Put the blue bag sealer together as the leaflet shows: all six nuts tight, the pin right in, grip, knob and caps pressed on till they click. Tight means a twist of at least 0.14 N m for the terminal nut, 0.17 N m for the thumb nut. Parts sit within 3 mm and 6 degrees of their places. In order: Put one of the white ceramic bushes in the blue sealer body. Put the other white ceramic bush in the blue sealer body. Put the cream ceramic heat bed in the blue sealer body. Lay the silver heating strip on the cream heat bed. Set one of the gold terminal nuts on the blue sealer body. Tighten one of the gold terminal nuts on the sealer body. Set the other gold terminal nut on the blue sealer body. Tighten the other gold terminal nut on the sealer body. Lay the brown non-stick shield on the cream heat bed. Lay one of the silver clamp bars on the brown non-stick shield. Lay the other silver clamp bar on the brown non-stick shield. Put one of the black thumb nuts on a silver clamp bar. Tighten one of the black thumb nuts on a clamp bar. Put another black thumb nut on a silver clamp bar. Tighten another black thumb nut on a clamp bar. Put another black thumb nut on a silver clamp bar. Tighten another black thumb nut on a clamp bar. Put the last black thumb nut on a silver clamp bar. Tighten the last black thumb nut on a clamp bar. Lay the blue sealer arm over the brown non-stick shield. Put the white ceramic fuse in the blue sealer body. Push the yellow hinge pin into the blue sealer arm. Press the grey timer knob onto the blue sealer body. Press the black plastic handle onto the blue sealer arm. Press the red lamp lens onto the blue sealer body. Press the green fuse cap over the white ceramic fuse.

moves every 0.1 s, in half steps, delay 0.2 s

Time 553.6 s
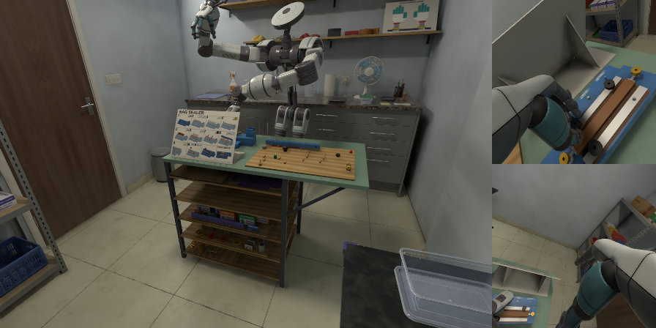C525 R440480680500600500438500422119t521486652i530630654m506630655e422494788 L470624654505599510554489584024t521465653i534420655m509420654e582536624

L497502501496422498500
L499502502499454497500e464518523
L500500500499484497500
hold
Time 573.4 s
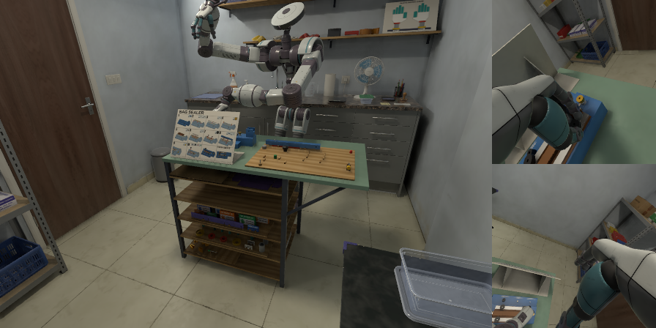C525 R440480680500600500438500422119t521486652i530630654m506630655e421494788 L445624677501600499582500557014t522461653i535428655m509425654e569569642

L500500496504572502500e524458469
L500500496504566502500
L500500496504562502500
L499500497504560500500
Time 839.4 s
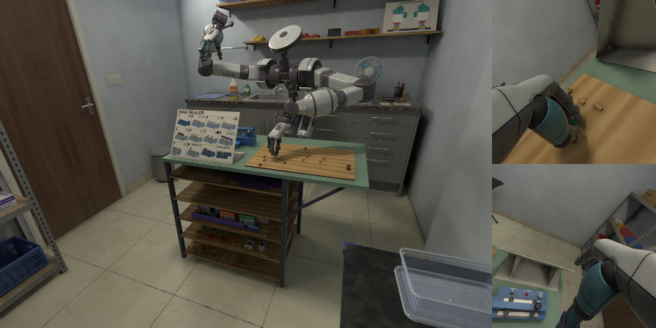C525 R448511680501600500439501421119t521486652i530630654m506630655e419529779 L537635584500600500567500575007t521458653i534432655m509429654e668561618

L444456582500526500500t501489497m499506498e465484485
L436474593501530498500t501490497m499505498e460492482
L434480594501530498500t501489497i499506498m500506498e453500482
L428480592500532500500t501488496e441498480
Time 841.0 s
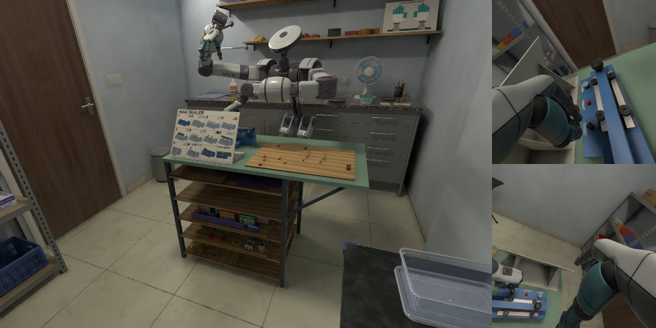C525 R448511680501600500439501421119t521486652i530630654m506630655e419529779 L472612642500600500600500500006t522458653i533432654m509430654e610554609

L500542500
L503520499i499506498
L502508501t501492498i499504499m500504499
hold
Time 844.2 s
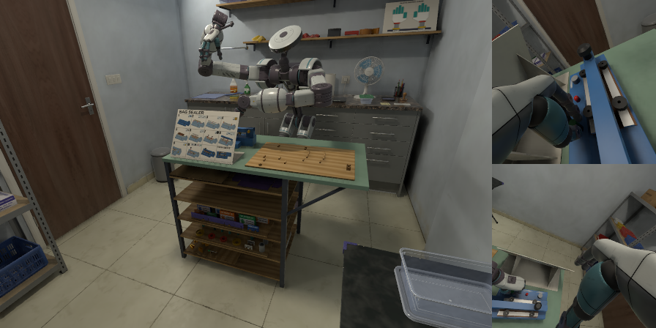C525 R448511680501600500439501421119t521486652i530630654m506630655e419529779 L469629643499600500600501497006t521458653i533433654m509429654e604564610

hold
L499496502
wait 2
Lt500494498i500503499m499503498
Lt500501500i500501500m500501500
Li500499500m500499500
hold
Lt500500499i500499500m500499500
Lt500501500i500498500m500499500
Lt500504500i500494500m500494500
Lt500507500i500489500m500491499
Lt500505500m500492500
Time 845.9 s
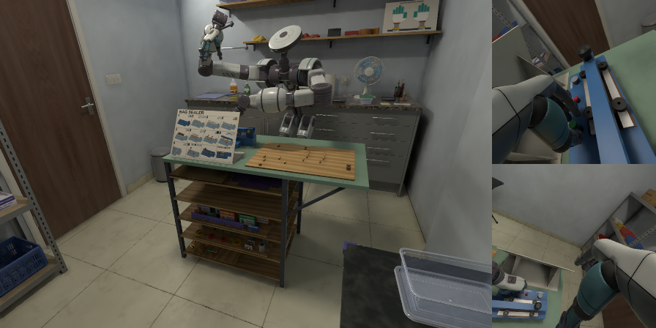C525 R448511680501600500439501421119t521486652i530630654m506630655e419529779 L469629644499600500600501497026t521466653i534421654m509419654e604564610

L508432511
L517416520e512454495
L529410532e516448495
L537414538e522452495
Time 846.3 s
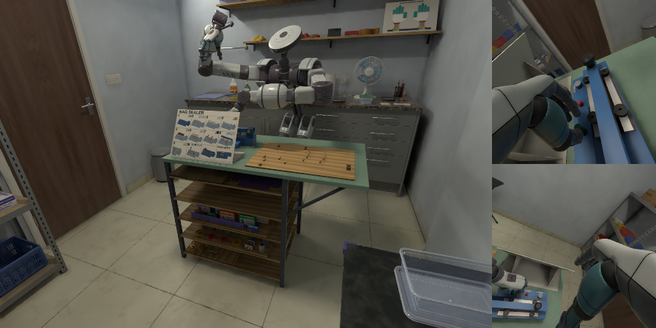C525 R448511680501600500439501421119t521486652i530630654m506630655e419529779 L469620644499600500600501497024t521464653i534420654m509419654e605560610

L536426536e524460496
L526442528
L517462520
L508478511
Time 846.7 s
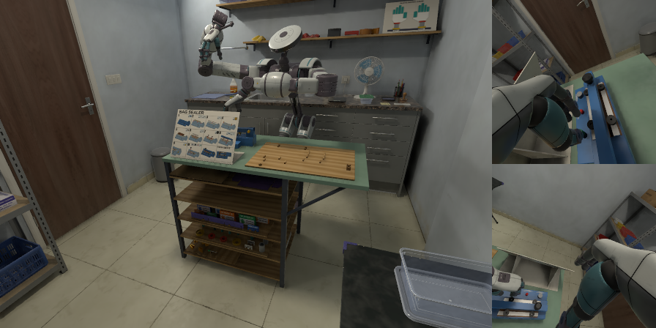C525 R448511680501600500439501421119t521486652i530630654m506630655e419528779 L476602652499600500600501497024t521464653i534420654m509419654e610550609

hold
hold
hold
L511488510t500505500i500495500m500496500
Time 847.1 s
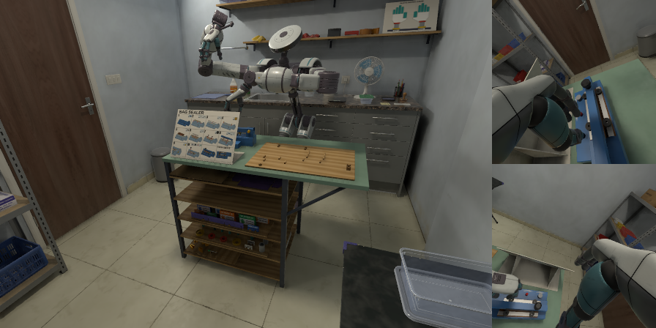C525 R448511680501600500439501421119t521486652i530630654m506630655e419529779 L479596654499600500600501497024t521464653i534420654m509419654e611547608

L523474522t500508500i500492500m500493500
L536456540t500511500i500490500m500490500
L546448552t500511500i500489500m500489500e522464500
L550442553t500511500i500489500m500489500
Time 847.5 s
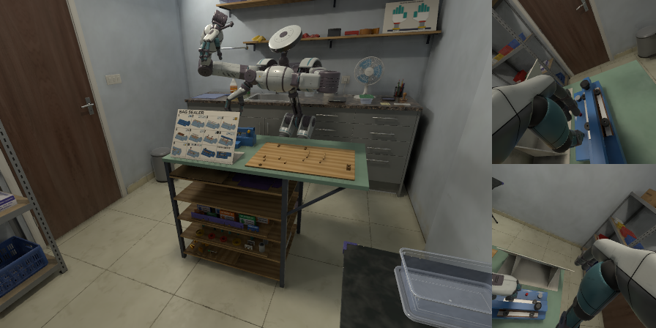C525 R448511680501600500439501421119t521486652i530630654m506630655e419528779 L481594656499600500600501497032t521468653i534416654m509416654e612546608

L547444550i500493500
L537460538
L522474524
L510488512
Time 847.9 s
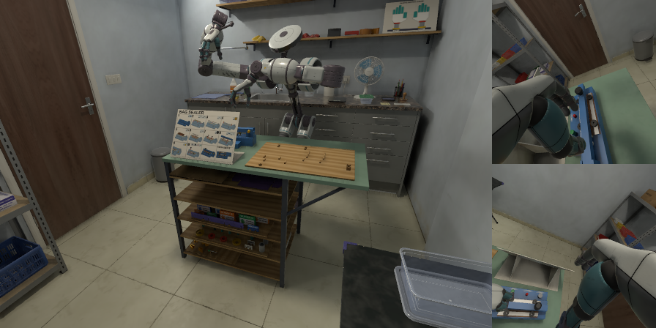C525 R448511680501600500439501421119t521486652i530630654m506630655e419528779 L491582667499600500600501497058t521481653i534403654m509402654e617539608

hold
hold
hold
hold
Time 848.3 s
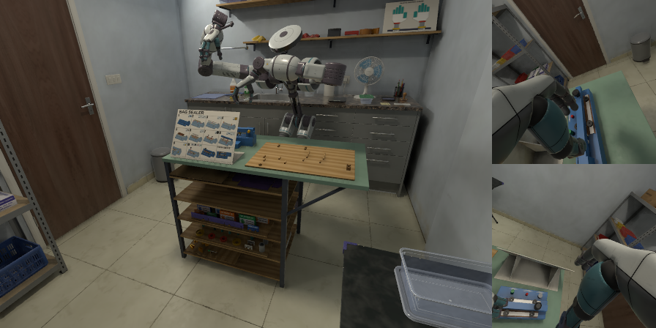C525 R448511680501600500439501421119t521486652i530630654m506630655e419528779 L494579671499600500600501497060t521482653i534402654m509401654e618537609

hold
hold
hold
hold
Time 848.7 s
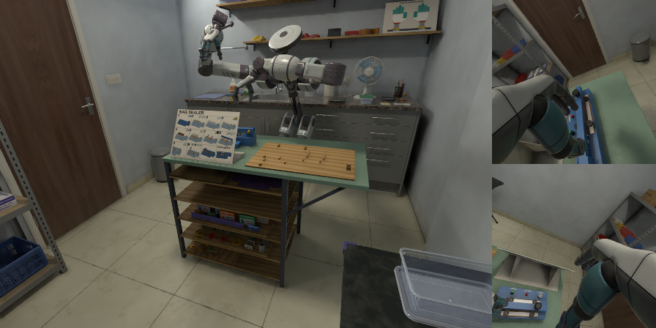C525 R448511680501600500439501421119t521486652i530630654m506630655e419528779 L494579671500600500600500497060t521482653i534402654m509401654e618537609

hold
hold
hold
hold
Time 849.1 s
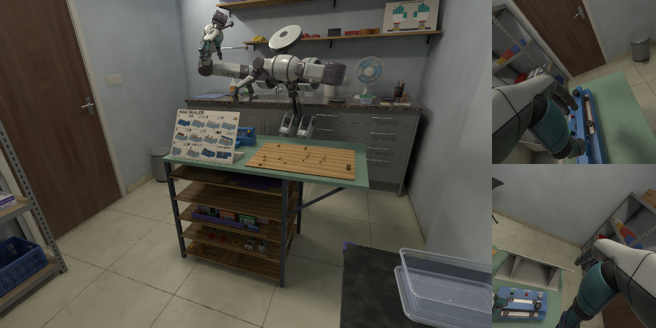C525 R448511680501600500439501421119t521486652i530630654m506630655e419528779 L494579671500600500600500497060t521482653i534402654m509401654e618537609

done
